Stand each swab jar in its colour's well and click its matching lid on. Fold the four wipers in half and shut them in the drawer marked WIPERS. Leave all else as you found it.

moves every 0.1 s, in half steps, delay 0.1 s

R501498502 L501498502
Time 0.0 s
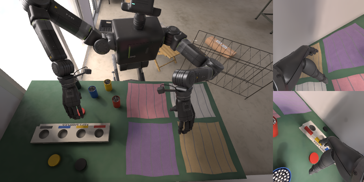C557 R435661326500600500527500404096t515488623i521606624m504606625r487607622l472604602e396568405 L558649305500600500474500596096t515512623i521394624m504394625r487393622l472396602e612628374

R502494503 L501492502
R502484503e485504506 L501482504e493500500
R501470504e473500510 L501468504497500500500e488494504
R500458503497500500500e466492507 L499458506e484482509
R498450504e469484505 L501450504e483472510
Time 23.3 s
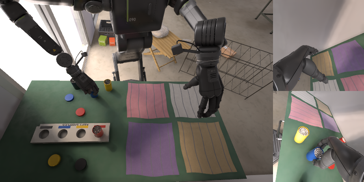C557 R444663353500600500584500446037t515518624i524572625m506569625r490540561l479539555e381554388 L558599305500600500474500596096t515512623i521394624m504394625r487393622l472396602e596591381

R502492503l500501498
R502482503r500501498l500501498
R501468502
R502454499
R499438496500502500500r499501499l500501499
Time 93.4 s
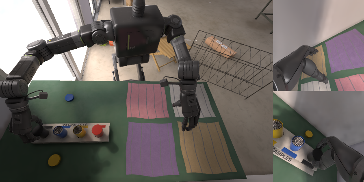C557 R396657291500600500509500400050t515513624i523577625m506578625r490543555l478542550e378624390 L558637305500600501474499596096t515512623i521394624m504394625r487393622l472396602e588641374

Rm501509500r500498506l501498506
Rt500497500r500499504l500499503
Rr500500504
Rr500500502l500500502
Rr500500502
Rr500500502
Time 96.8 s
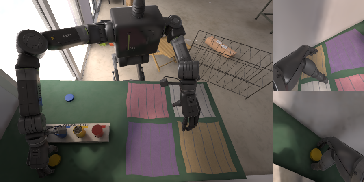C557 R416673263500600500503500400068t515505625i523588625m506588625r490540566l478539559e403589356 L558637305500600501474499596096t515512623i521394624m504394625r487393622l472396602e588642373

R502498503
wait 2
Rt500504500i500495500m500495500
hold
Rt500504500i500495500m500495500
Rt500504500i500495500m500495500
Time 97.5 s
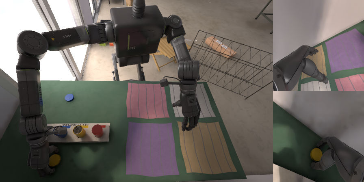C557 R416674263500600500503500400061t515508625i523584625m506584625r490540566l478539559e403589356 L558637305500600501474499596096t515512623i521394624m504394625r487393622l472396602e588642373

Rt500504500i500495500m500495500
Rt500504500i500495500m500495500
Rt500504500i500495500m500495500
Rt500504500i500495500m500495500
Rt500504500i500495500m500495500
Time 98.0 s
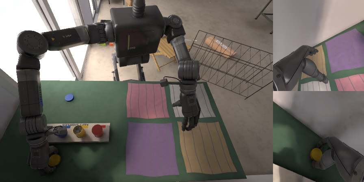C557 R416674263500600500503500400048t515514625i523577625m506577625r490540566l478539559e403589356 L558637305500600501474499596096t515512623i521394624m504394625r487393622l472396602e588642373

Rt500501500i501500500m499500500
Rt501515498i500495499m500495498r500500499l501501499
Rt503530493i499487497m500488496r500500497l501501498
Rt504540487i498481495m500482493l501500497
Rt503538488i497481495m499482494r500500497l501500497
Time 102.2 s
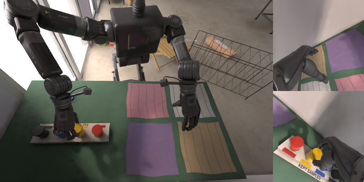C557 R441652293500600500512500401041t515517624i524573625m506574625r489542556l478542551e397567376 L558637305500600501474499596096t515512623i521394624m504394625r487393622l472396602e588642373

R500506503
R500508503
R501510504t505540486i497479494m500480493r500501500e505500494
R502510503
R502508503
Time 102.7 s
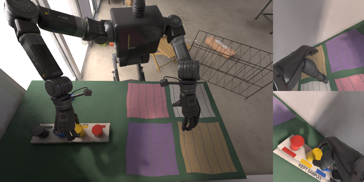C557 R440654294500600500512500401041t515517624i524573625m506574625r490542556l478542551e397568375 L558637305500600501474499596096t515512623i521394624m504394625r487393622l472396602e588642373

R501506502
R501504502
hold
R502498503
hold
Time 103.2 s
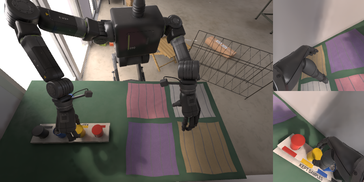C557 R440656293500600500512500401041t515517624i524573625m507574625r490543556l478542551e398568374 L558637305500600501474499596096t515512623i521394624m504394625r487393622l472396602e588642373

hold
hold
R501498502
hold
R501500502
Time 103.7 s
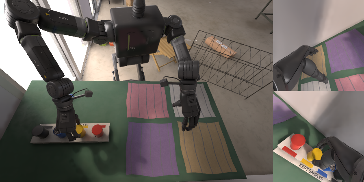C557 R440656294500600500512500401041t515517624i524573625m507574625r490543556l478542551e398569374 L558637305500600501474499596096t515512623i521394624m504394625r487393622l472396602e588642373

R501502502
R501506502
R500508503
R501512504
R500516503
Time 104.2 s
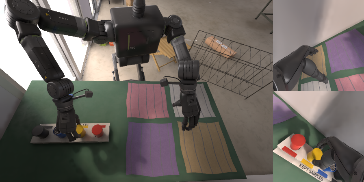C557 R441656293500600499512499401041t515517624i524573625m507574625r490543556l478542551e398569373 L558637305500600500474500596096t515512623i521394624m504394625r487393622l472396602e588642373

R500518503
R500520503
R500520503
R498522504
R498522504
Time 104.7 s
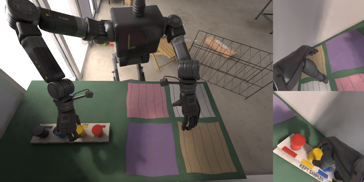C557 R441657293500600499512499401041t515517624i524572625m507573624r490543556l478542551e398569373 L558637306500600500474500596096t515512623i521394624m504394625r487393622l472396602e588642373

R499522506
hold
hold
hold
R498518504
R498514504
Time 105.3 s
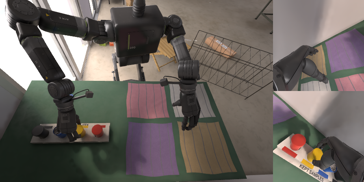C557 R441657293500600498512498401041t515517624i524571625m507573624r490543556l478542551e398570373 L558637306500600500474500596096t515512623i521394624m504394625r487393622l472396602e588642373

R499510506
R499504506
R499496506
R499488506
R501480504
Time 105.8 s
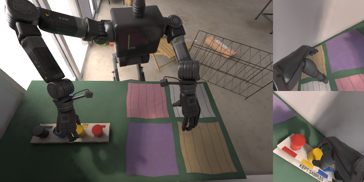C557 R441657293500600499512499401041t516517624i524572625m507573624r490543556l478542551e397569373 L558637305500600501474499596096t515512623i521394624m504394625r487393622l472396602e588642373

R503474505t502535490i498483496m499484495
R503476505
R502482503
R500486503
R500488503t503538488i497481495m500481494
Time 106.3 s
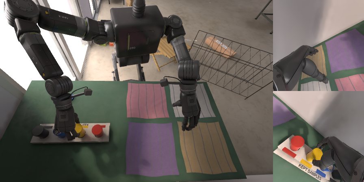C557 R441653293500600499512499401041t515517624i524572625m506573625r490543556l478542551e397567375 L558637305500600500474499596096t515512623i521394624m504394625r487393622l472396602e588642373

hold
hold
Ri498481495
hold
R502496503
hold
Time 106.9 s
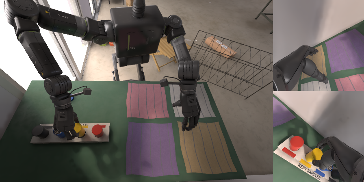C557 R440652294500600500512500401041t515517624i524572625m507573625r490543556l478542551e397567376 L558637305500600501474499596096t515512623i521394624m504394625r487393622l472396602e588642373

hold
R503498500
hold
R503500500
R503504500
R503508500
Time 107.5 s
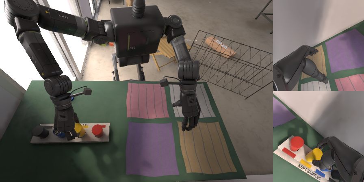C557 R441652293500600500512500401041t515517624i524572625m507573625r490543556l478542551e398567376 L558637305500600501474499596096t515512623i521394624m504394625r487393622l472396602e588642373

R501508502
R500510503
R500512503
R502512503
R502508503
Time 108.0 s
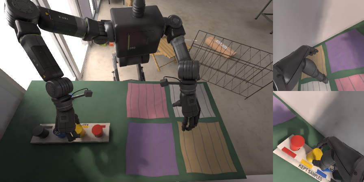C557 R441655293500600500512500401041t515517624i524572625m507573625r490543556l478542551e398568374 L558637305500600501474499596096t515512623i521394624m504394625r487393622l472396602e588642373

R502506503
hold
R501502502
hold
hold
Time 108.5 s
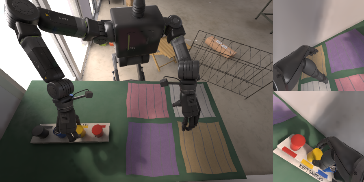C557 R441657293500600500512500401041t515517624i524572625m507573625r490543556l478542551e398569373 L558637305500600501474499596096t515512623i521394624m504394625r487393622l472396602e588642373

hold
Rt502520496i499490498m499490497
Rt500499500i500499500m500499500
Ri500501500m500501500
Rt500499500i500502500m501502500
R501498504i500502500m500502500
Rt500499500i500503500m500503500
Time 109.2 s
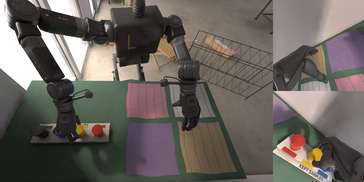C557 R441657293500600500512500401046t515514624i525574625m507575625r490543556l478542551e398569373 L558637305500600501474499596096t515512623i521394624m504394625r487393622l472396602e588642373

Rt500494499i499508500m500508500r500498503l501498503
Rt500490500i499513500m500513500r500497504l500499503
Rt500492500m500510500r500498506l500499503
Rt500497500r500500504l501497503
Rr500500503l501498504
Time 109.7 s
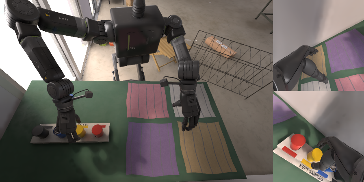C557 R441657293500600500512500401067t515505624i524587625m507587625r490540560l478541554e398569373 L558637305500600501474499596096t515512623i521394624m504394625r487393622l472396602e588642373

Rr500500502
Rr500500502
Rr500500502l500500502
Rr500500502
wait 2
R501490502
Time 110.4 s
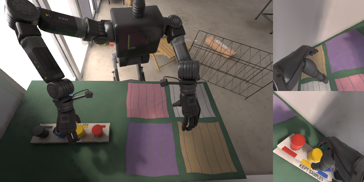C557 R441657293500600500512500401068t515505624i524588625m507589625r490540566l478539559e398569373 L558637305500600501474499596096t515512623i521394624m504394625r487393622l472396602e588642373

R501482502e505488504
R502466503
R500454507
R492446520498496501500
R478450538500494500500
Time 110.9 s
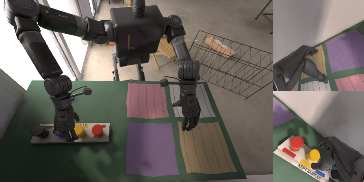C557 R440650294500600500512500401068t515505624i524588625m507589625r490540566l478539559e398566376 L558637305500600501474499596096t515512623i521394624m504394625r487393622l472396602e588641373

R464468560500492500500
R456488576500490500500e449518583
R454500584500488500500e455516589
R453504585501488502500e468506589
R454510584501488502500e480498588
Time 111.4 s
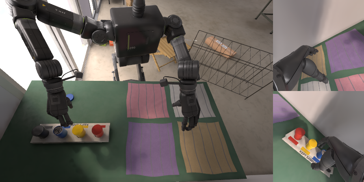C557 R431646310501600499520499402068t515505624i524588625m507589625r490540566l478539559e387569394 L557637305500600501474499596096t515512623i521394624m504394625r487393622l472396602e588642373

R453516583501488502500e490492586
R455524579501488502500e495494580
R455530579501488502500e496498574
R457536577503488500500
R459538576502490499500
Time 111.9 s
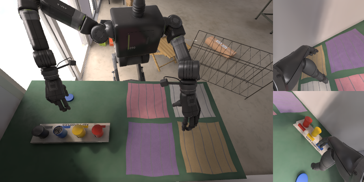C557 R419652329500600499531499405068t515505624i524588625m507589625r490540566l478539559e385568415 L558637305500600501474499596096t515512623i521394624m504394625r487393622l472396602e588642373

R459542576500490500500
R461544572501490502500
R470554558501490502500
R480562541
R491562521
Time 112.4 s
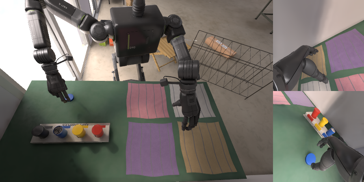C557 R410664346500600499538499408068t515505624i524588625m507589625r490540566l478539559e383573431 L558636306500600500474499596096t515512623i521394624m504394625r487393622l472396602e588641374

R496552508
R501538502
R501522502
R503508500
hold
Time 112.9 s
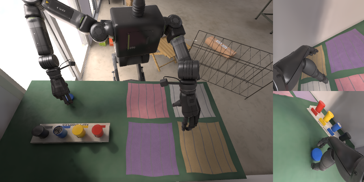C557 R409674348500600500539500408068t515505624i524588625m507589625r490540566l478539559e381575426 L558637305500600500474499596096t515512623i521394624m504394625r487393622l472396602e588641374

hold
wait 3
R502500499
hold
hold
hold
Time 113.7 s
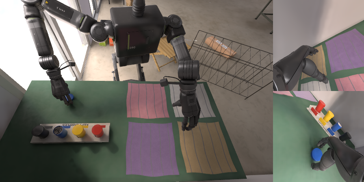C557 R409675347500600500539500408068t515505624i524588625m507589625r490540566l478539559e381575425 L558637305500600500474499596096t515512623i521394624m504394625r487393622l472396602e588641374

Rt500504500i500496500m500497500
Rt500506500i500494500m500495500
Rt500506500i500494500m500495500
Rt500506500i500495500m500495500
Rt500505500i500495500m500495500
Rt500504500i500495500m500495500
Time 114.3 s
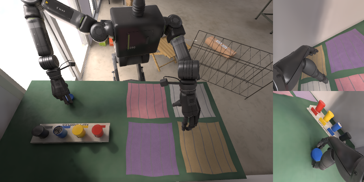C557 R409675347500600500539500408054t515513624i524580625m507582625r490540566l478539559e381575425 L558637305500600500474499596096t515512623i521394624m504394625r487393622l472396602e588641374

Rt500504500i500495500m500495500
Rt500504500i500495500m500495500
Rt500499500i500501500m500495500
Rt500506500i500498500m500497500
Rt501522496i499490498m499492497r500500498l501501498
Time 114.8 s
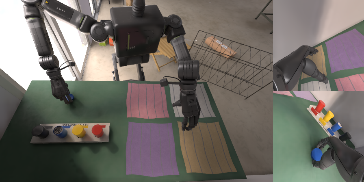C557 R409674347500600500539500408047t515514624i524576625m507576626r490540566l478539559e381575425 L558637305500600500474499596096t515512623i521394624m504394625r487393622l472396602e588641374

Rt503536490i498483496m499485495r500500497
Rt503539487i498480495m499482493r500500497l501501497
Rt504539487i498479495m500480494r500500497
Ri498478495r500500497l501500498
Rr500500497l500500498
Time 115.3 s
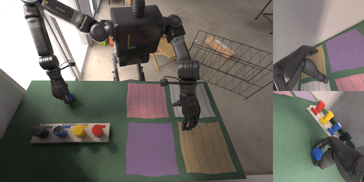C557 R409675347500600500539500408041t515519624i524575625m506575625r490540562l479540556e381575425 L558637305500600500474499596096t515512623i521394624m504394625r487393622l472396602e588641374

Rr500500497l500500498
hold
R503494500r500501497l500501498
R503488500
R503476500
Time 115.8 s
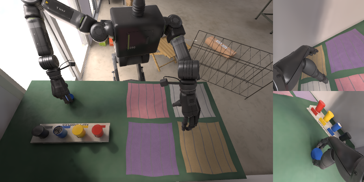C557 R409674347500600500539500408041t515518624i524574625m506575625r490541558l478540553e381575425 L558637305500600500474499596096t515512623i521394624m504394625r487393622l472396602e588641374

R502462503r500501499l500501499
R502446503
R503430500
R502416499r500501499
R502408496
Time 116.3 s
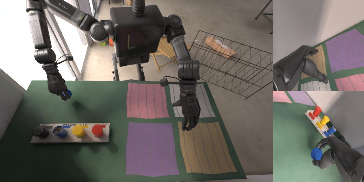C557 R409662347500600500539500408041t515518624i524574625m506575625r490542557l478542551e383575433 L558637305500600500474499596096t515512623i521394624m504394625r487393622l472396602e588641374

R506414481500502500500
R509430454500506500500
R513454429500510500500e496478436
R516476412500512500500e494476413
R518492408500514500500e495484403
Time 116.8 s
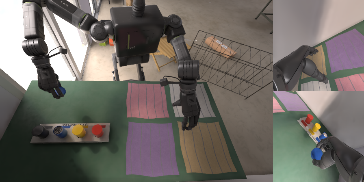C557 R411645337499600500534500406041t515518624i524574625m506575625r490543556l478542551e384572433 L557637306500600500474500596096t515512623i521394624m504394625r487393622l472396602e588641374

R520498407499514498500e496492402
R518498408499514498500
R518498408500514500500
R517498410498514501500
R517498407498514501500
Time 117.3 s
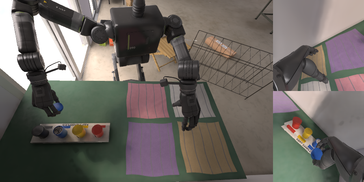C557 R415645314500600501523501403041t515518624i524574625m506575625r490543556l478542551e383571409 L558637305500600500474500596096t515512623i521394624m504394625r487393622l472396602e588642373

R517498410497514500500e510520417
R517498417497512500500e517512421
R514508436498510501500
R509524461
R504532485
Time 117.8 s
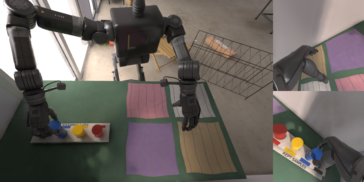C557 R418647294500600501512501401041t515518624i524574625m506575625r490543556l478542551e386574388 L558637305500600500474499596096t515512623i521394624m504394625r487393622l472396602e588641373

R502524499497500500500
R500512503
hold
hold
hold
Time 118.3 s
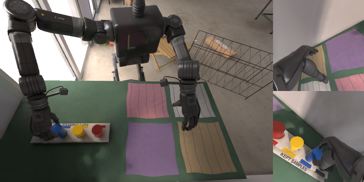C557 R418652292500600500512500401041t515518624i524574625m506575625r490543556l478542551e387576385 L558637305500600500474499596096t515512623i521394624m504394625r487393622l472396602e588642373

hold
hold
R501496504
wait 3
R502498503
R502500503
R504502502
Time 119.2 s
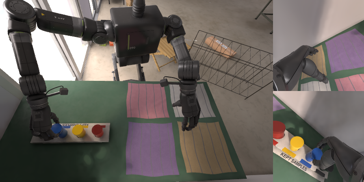C557 R418652293500600500512500401041t515518624i524574625m506575625r490543556l478542551e387576385 L558637305500600501474499596096t515512623i521394624m504394625r487393622l472396602e588642373

R504504502
R501506502
R501508502
R501510502
R502510503
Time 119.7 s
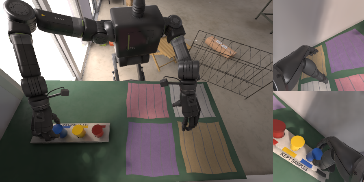C557 R418654293500600500512500401041t515518624i524574625m506575625r490543556l478542551e387576384 L558637305500600501474499596096t515512623i521394624m504394625r487393622l472396602e588642373

R502508503
R502506503
R501502502
hold
R501498502
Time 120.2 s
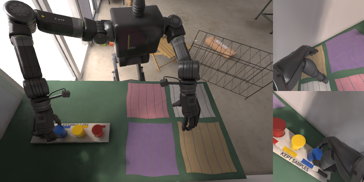C557 R418656293500600500512500401041t515518624i524574625m506575625r490543556l478542551e387577384 L558637305500600501474499596096t515512623i521394624m504394625r487393622l472396602e588642373

hold
hold
hold
R501500504
R501502504
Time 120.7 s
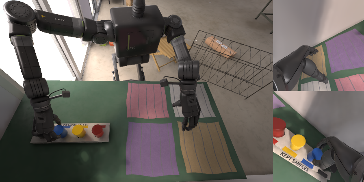C557 R418656292500600500512500401041t515518624i524574625m506575625r490543556l478542551e387577383 L558637305500600501474499596096t515512623i521394624m504394625r487393622l472396602e588642373

hold
R501506502
R501510502
R502512503
R501516504
